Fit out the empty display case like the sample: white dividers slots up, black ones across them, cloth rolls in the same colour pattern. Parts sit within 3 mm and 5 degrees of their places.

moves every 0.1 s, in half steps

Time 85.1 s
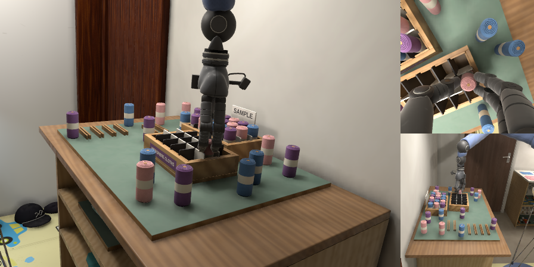C516 R510563446500600499505499400028t500474676i515524678m485525678e486430353

Rt500492500i500509500m500508500
Ri500507500m500506500
Rt500492500
R497500502t500493501i500502500
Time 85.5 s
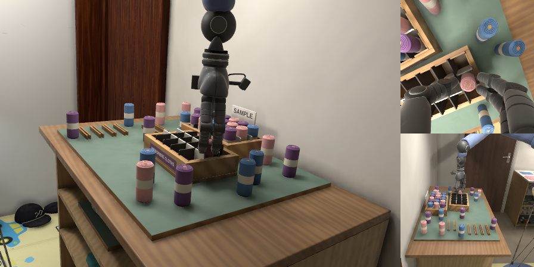C516 R510563446500600499505499400042t500467676i515532678m485532678e486430353

Rt500498501
hold
hold
R498482501
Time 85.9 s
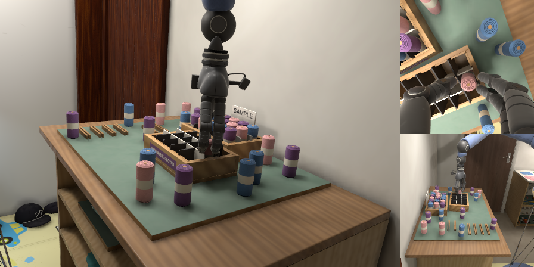C516 R509563446500600499505499400044t500465677i515532678m485532678e486430353

R497462500
R491446487
R485442469t500501500
R478460442e472472439
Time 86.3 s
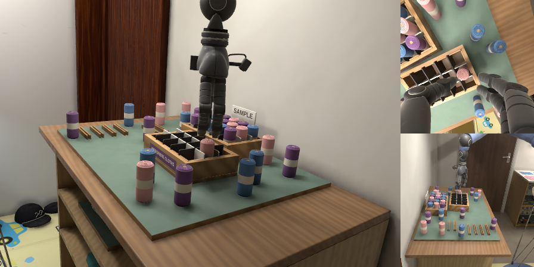C516 R508551441500600499505499400044t500466677i515532678m485532678e482424347

R472484422501498502500e465486419
R469496412e460498406
R469498409e458502410
R469498412e456504414
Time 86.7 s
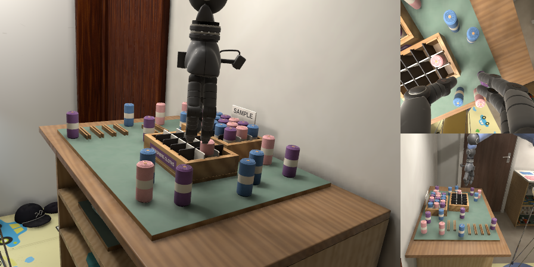C516 R501550421500600500506500400044t500466677i515532678m485532678e474423328

R469504419e457510418
R476522439e468516437
R484538460e483522463
R493540480e496522483
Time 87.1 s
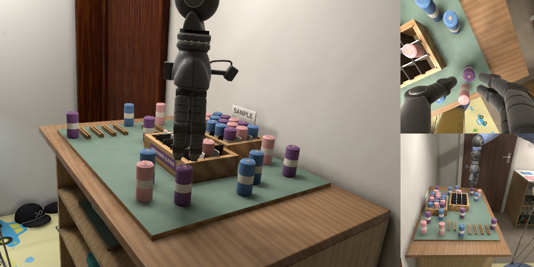C516 R497555408500600500506500400044t500466677i515532678m485532678e467427315

R498530497500498500500e500512497
R497516502e500504500
Re498502497
hold
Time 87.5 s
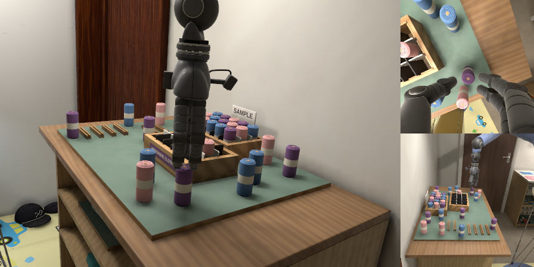C516 R497558408500600500507500400044t500466677i515532678m485532678e467428315

hold
hold
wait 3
R498498504
hold
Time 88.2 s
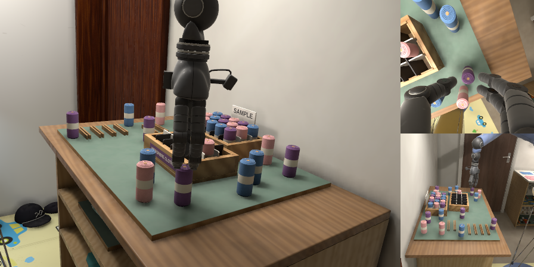C516 R497558408500600500507500400044t500466677i515532678m485532678e467429315

R498500501
hold
hold
R498516501t500506500i500495500m500495500
R498532501499500498500
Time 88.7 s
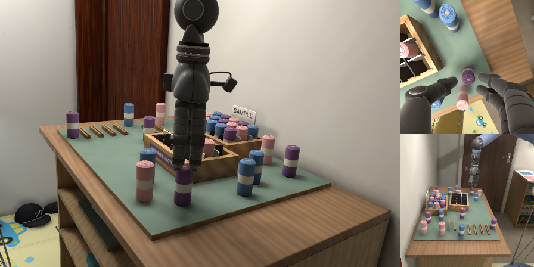C516 R497561408500600500507500400039t500469677i515530678m485530678e468429315

R498532501t500506500i500495500
R497524502t500506500i500495500m500496500
R497516502t500506500i500495500m500496500
Rt500506500i500495500m500496500
